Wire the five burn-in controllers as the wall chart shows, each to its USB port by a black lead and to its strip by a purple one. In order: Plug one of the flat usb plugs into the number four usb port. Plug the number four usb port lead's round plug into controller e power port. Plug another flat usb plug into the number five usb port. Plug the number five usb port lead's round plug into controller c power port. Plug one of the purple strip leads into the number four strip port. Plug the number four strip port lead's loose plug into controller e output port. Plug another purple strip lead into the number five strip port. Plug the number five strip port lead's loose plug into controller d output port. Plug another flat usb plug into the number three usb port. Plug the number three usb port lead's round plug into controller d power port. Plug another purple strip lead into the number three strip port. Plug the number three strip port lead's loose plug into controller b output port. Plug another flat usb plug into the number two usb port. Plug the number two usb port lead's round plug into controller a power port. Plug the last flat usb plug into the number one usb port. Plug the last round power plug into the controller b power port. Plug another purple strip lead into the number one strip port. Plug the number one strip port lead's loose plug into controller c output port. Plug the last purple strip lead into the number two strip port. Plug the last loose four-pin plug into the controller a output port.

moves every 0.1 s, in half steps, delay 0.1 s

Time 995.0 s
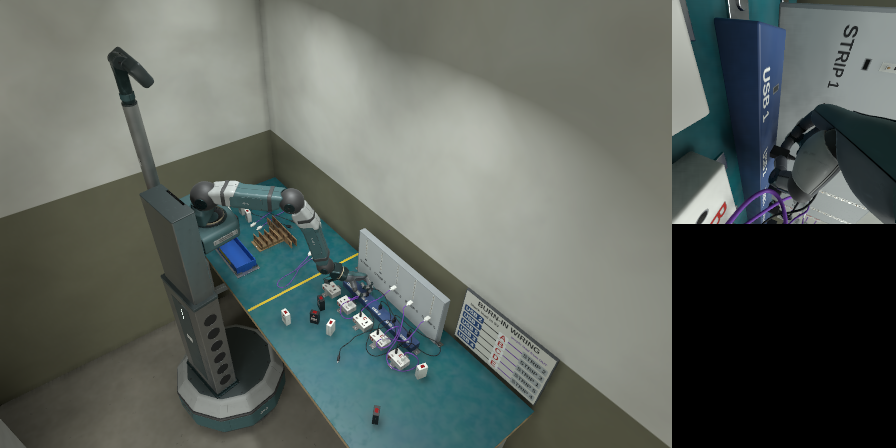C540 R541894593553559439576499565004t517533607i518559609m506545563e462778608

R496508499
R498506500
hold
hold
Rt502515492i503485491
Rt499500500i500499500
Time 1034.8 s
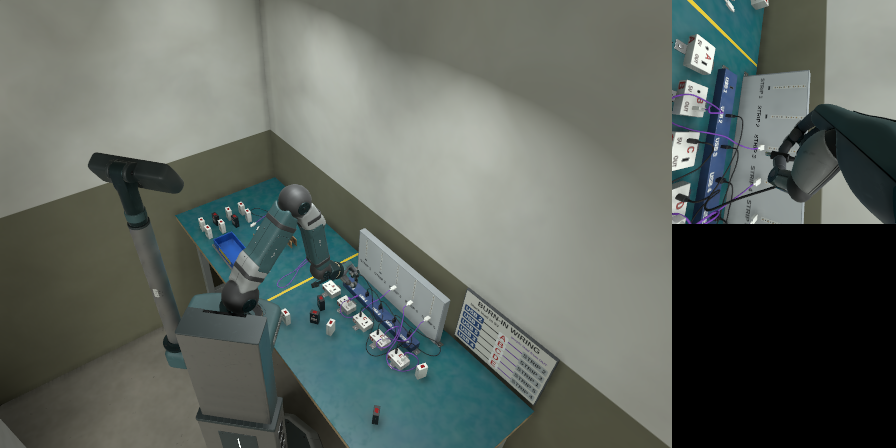C540 R522842571563577492516497599001t518533608i519553610m507545562e470715534

B526502566
B523501556
B518501541
B511500526
R500498498
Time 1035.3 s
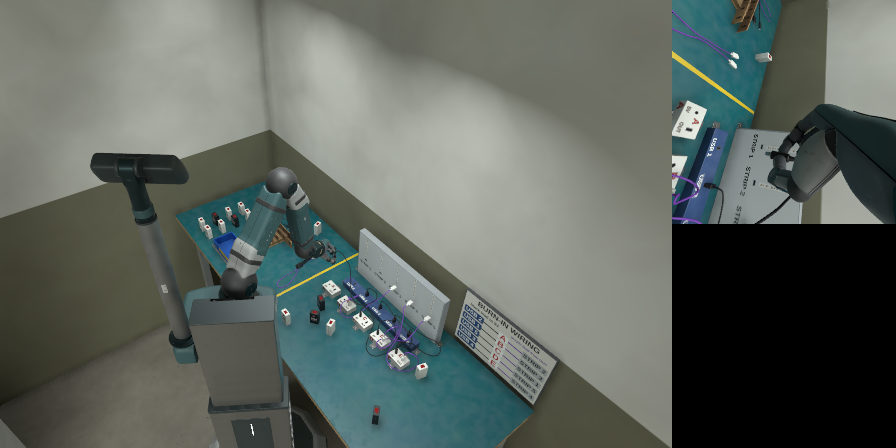C540 R502842600564577505496497600001t518533608i519553610m507545562e459715551

R501498496
hold
hold
hold
hold
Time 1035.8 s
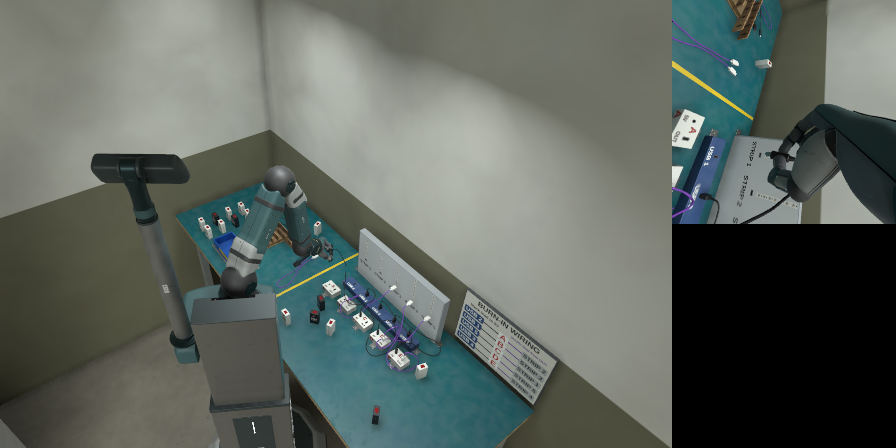C540 R501842601564577505495497600001t518533608i519553610m507545562e459714551

hold
hold
hold
hold
hold
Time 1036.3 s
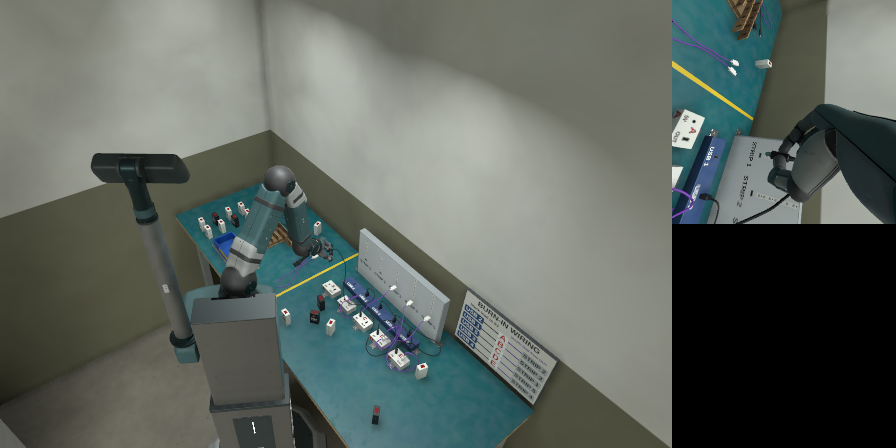C540 R501842601564577505495497600001t518533608i519553610m507545562e459714551

hold
hold
hold
hold
R499508506500498500500
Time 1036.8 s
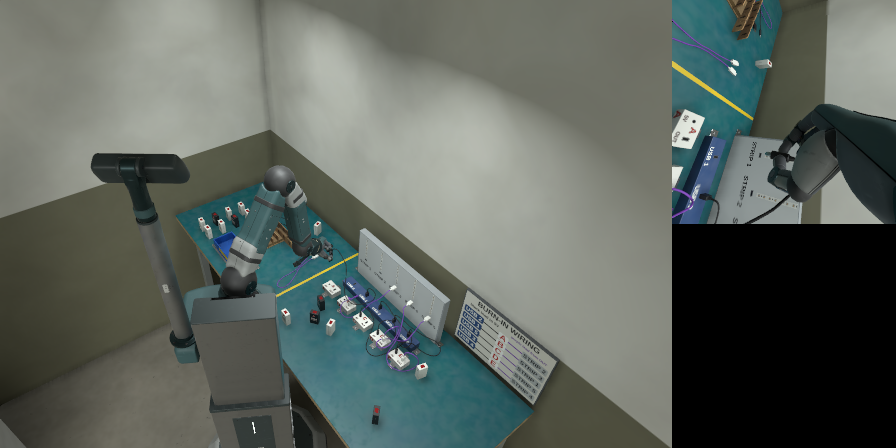C540 R501842601564577506495497600001t518533608i519553610m507545562e459714551

R497518516498496498500
R495534532499492496500
R491548541499488496500
R489566545499488496500
R489582541499490496500
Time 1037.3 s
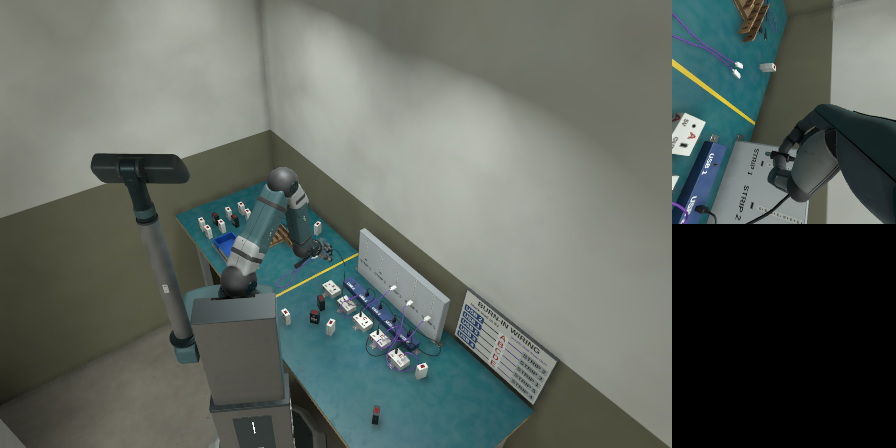C540 R500850608565575509489498599001t518533608i519553610m507545562e462724561

R491592529501492496500t501515490i505481484
R493596517t501518488i505479482
R495592507500498498500t502520486i506477479
R496586501t502523484i506475477
R496574499t503525481i507473474
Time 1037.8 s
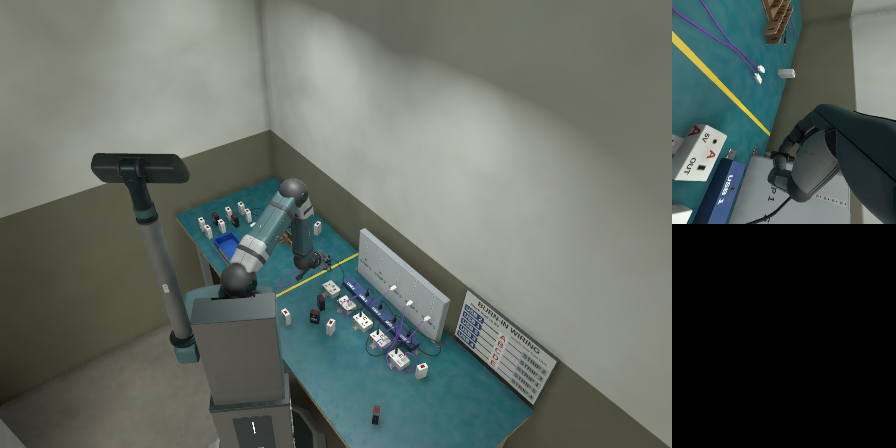C540 R499874613567574512484499599001t518533607i519553610m507545562e469747574

R498562502t503526480i508472472
R498548502500500500500t503525481i507473474
R498538500t502521485i506476478m500500499
R498524500t501517488i505478482m500501498
R500514502t501513491i505481485
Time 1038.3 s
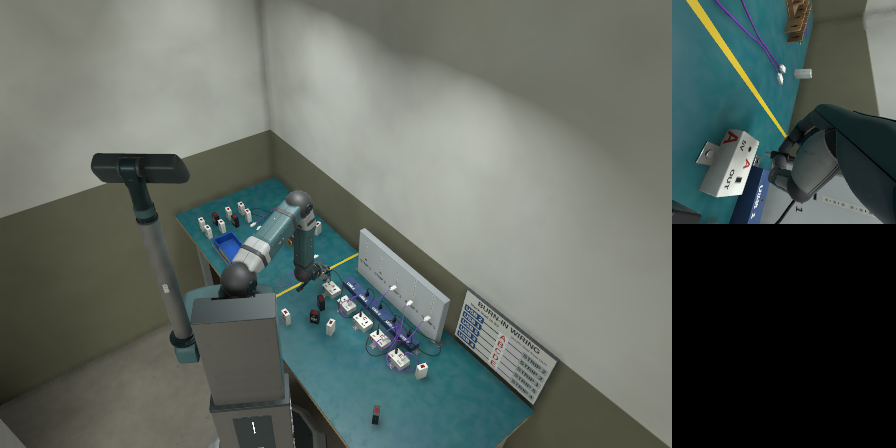C540 R499888613567574512484499599000t518534608i519553610m507545562e471759577

R500508502t501512492i504483487m499500500
Rm500499501
hold
hold
R498502500503500496500
R498508500507498493500
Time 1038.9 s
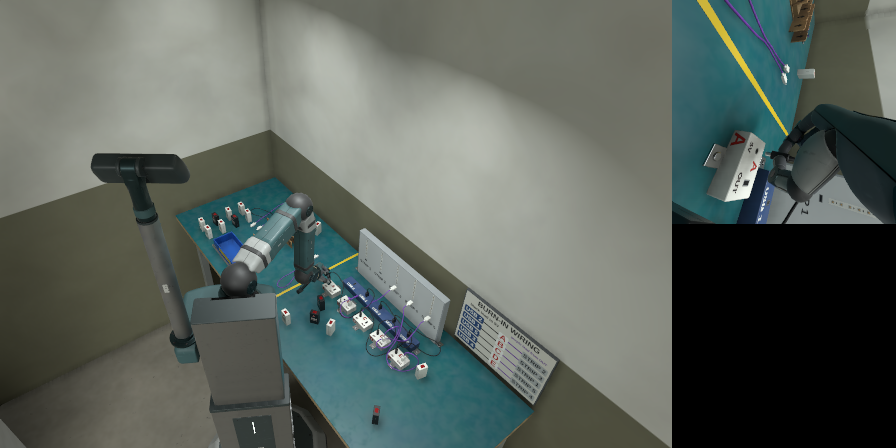C540 R499890613567574512483499599001t518533608i519553610m507545561e471761578

R500514500510498489500
R500516500510498489500
R500514500508498491500
R500508500
R498506500
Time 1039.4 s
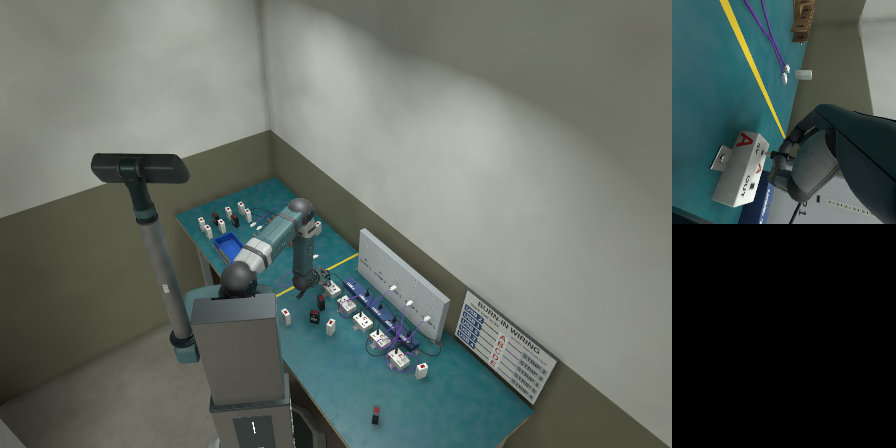C540 R499893614572567518481493598001t518533608i519553610m507545561e471768579

R498506498
R500508498
R500508498
R500510498t501515490i505481484m500500501
Rt501518488i505479482
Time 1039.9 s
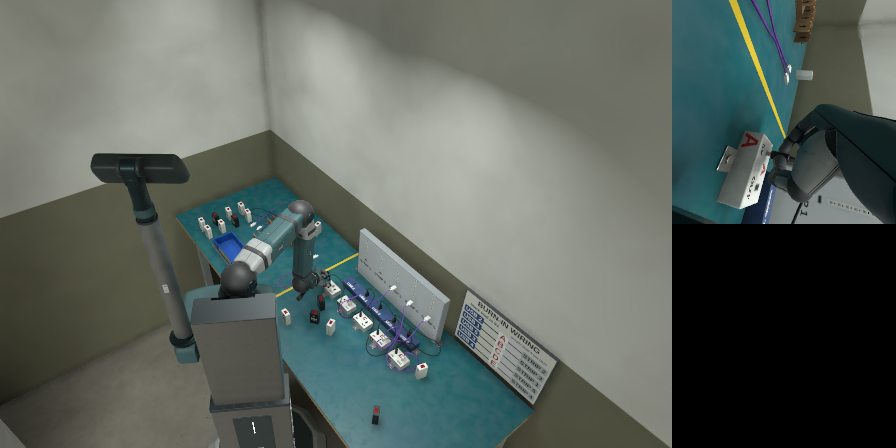C540 R499894613572567519481493598001t518533607i519553610m507545561e471770579

R500508498t502520486i506477479
R500506498500500500500t503523485i507475477
Rt503525482i507473474
Rt503526481i507472473
hold
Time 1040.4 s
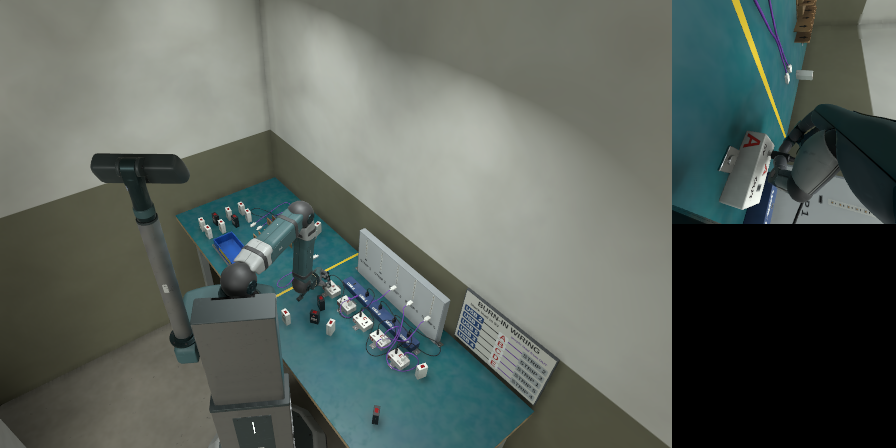C540 R499894613572567519481493598000t518534607i519553610m507545562e472770579

R500508498
R500510498
R500514498
R500518498
R501520496
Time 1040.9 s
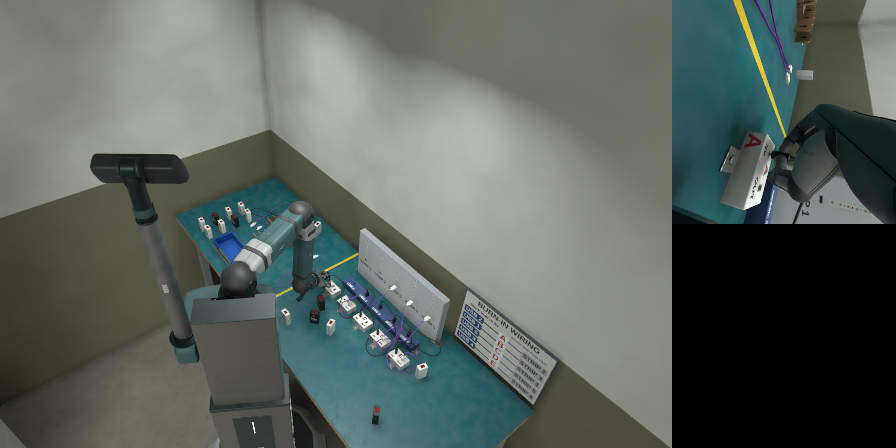C540 R499895613572566519481492598000t517534607i519554610m507545562e472771579

R500520498
R501518496
R501520496
hold
hold
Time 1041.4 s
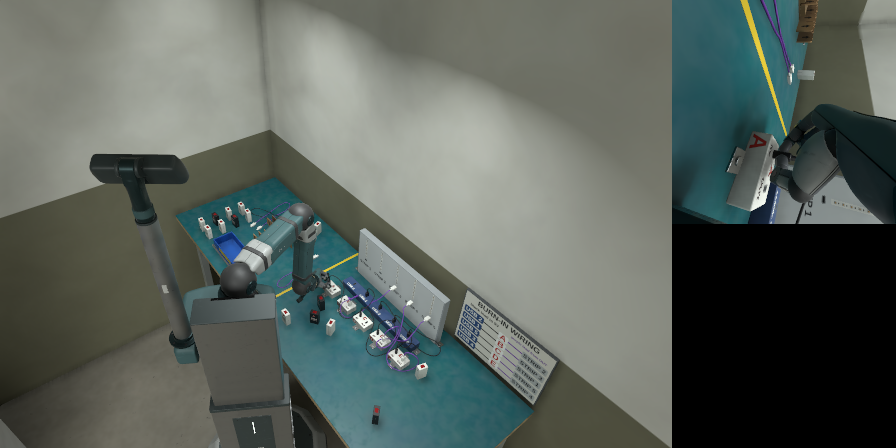C540 R499896613572566519481492598000t516535606i518554610m507545562e472772579

R500514498
R500510498
R500506498
R500504498
hold
R500504498
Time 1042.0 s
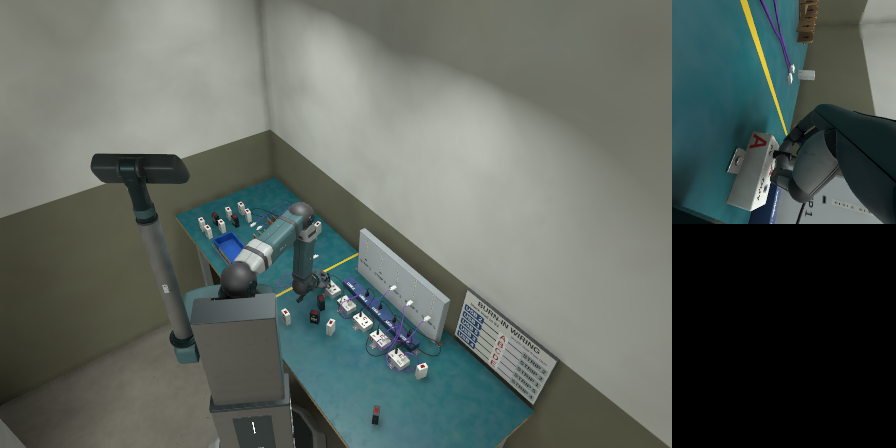C540 R499896613572567519481492598000t517535607i519554610m507545562e472772579

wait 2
Rt502514492i503483488
Rt499500500i500499500
Rt500498500i500502500
R500504498t500495500i499504500
Rt500491500i498513499m500499503
Rt500486501i498518497m500499506
Rt500493501i498513497
Rt501498499i500504498m500500506
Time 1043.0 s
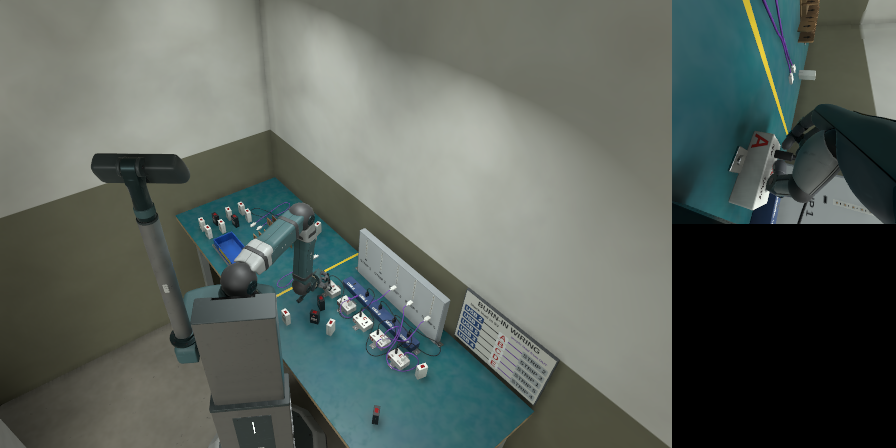C540 R499897613572567519481493598019t516523607i517570609m507544566e472772579

Ri500499500m500500506
Ri500498500m500500505
hold
Rm499500502
R496496499m499500502
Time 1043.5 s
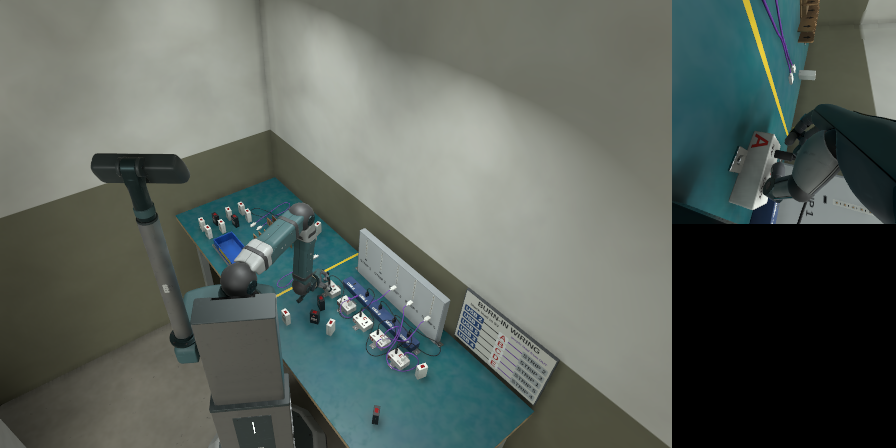C540 R499896613572567519481493598019t517523606i517570608m507544573e472772579

R490490498
R483484495500498500500
R479480494500496500500
R479480494500496500500
R481482495
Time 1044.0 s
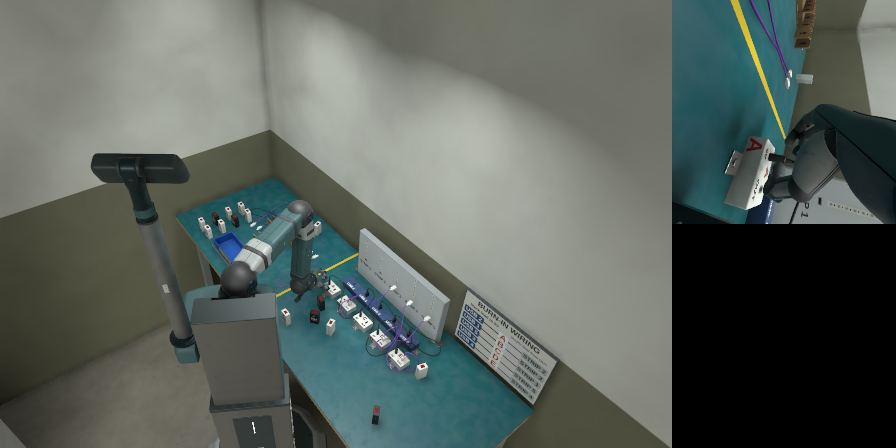C540 R495893612572567520479493598019t517524606i517570608m506544575e470768580

R487480496500498500500
R492476497
R498462500
R500440500
R500418500
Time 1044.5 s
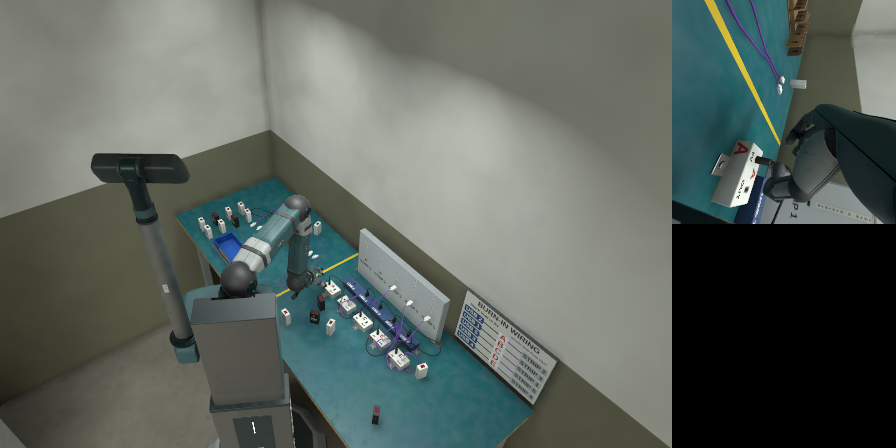C540 R493887611571567521478493597019t517524606i517570608m506544575e468763580

R500402500
R502394500
R502390500
R502396500
R500408498
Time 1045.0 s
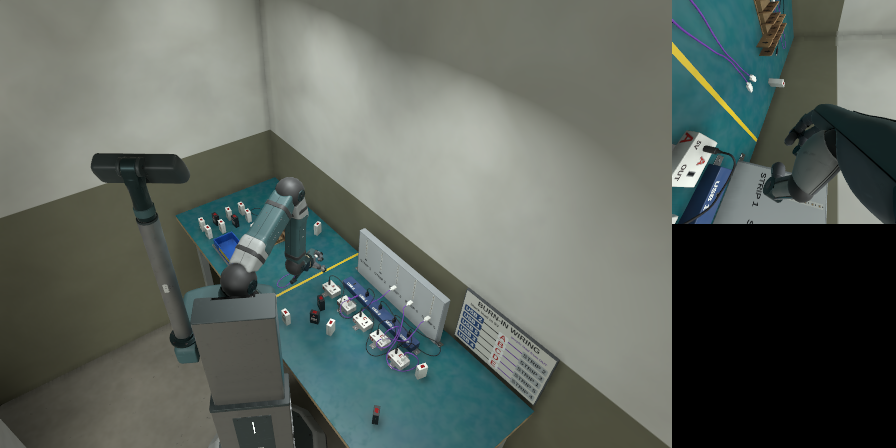C540 R493858611571567521478493597019t517524606i517570608m506544575e462732568

R502430498
R502452500
R502474500
hold
hold
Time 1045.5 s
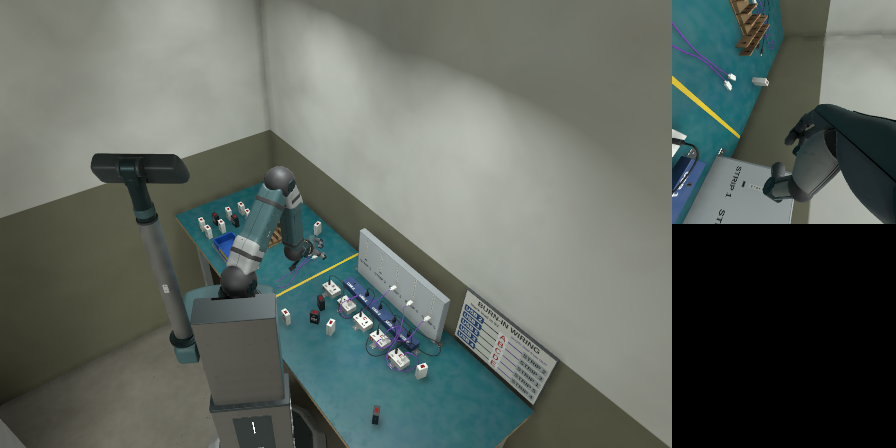C540 R493844611571567521478493597019t517524606i517570608m506544575e458721561

hold
R500500500
hold
R502498498500502502500
R507496495501506506500
R512494490502512512500
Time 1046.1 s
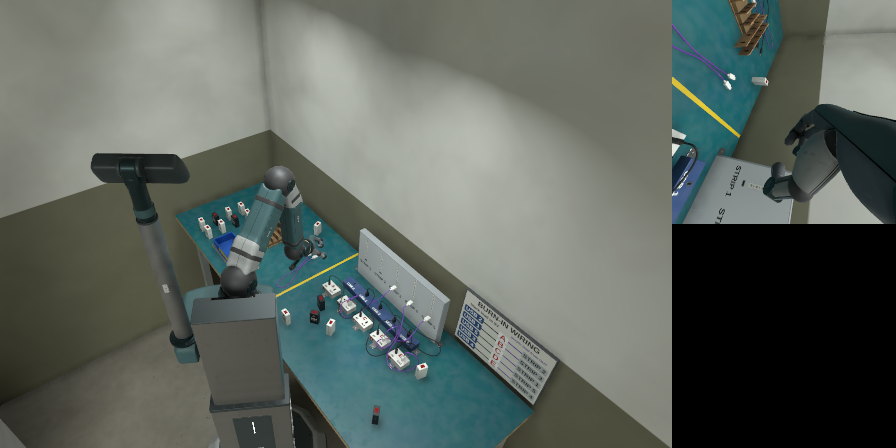C540 R493844611570568520480492598019t517524606i517570608m506544575e458721560

R517492485501516518500
R521490481502520523500
R522488479504524525500
R524486478504526527500
R524486476504526527500
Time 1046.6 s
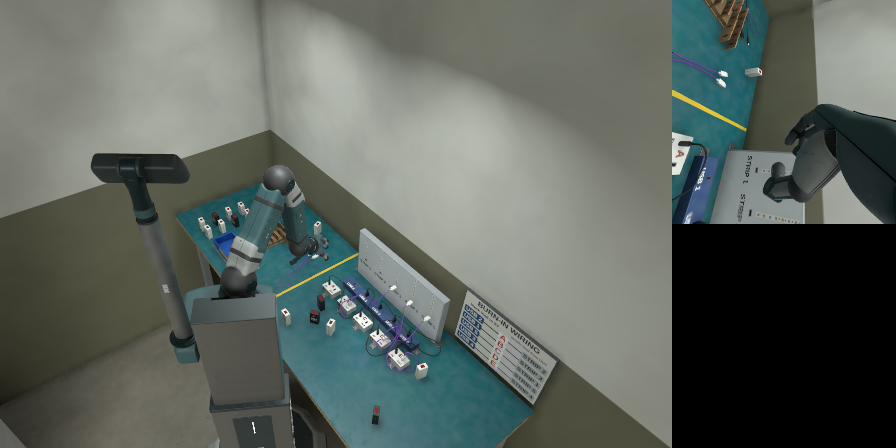C540 R498842606558581510501487599019t517524606i517570608m506544575e458715553

R525488474504526525500
R524488476504528525500
R524488476504528525500
R524488476504528523500
R523488473504528523500
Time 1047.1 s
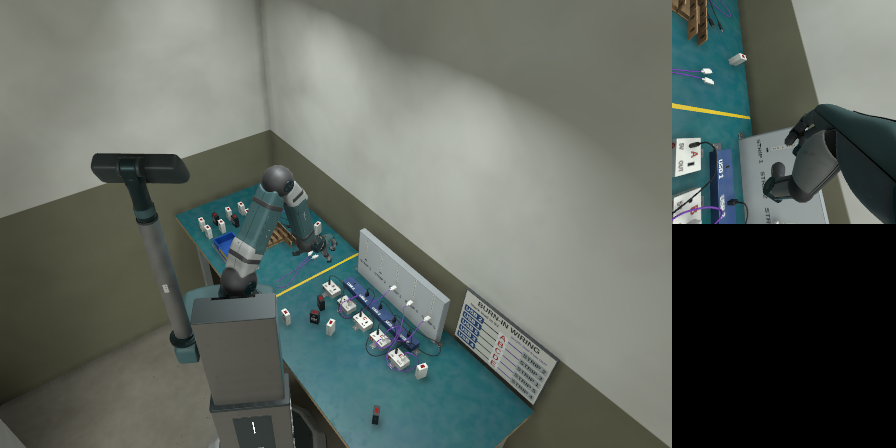C540 R502840599541591502526486596019t517524606i517570608m506544575e458712547

R523490473504528523500
R523490473504528523500
R523490473504530523500
R521490473505530521500
R521488473505530521500
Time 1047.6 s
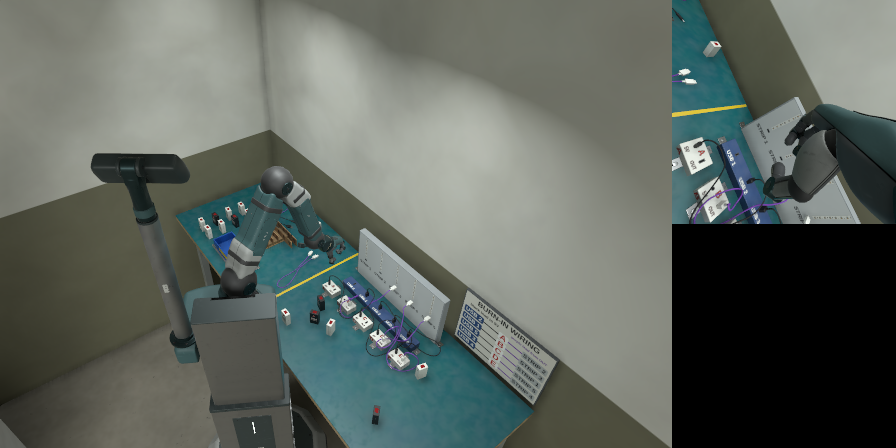C540 R507837592519598498555491583019t517524606i517570608m506544575e458708540

R521490473505530521500
R521490473505530519500
R516492474505526517500
R514492478504524515500
R511494484502518511500
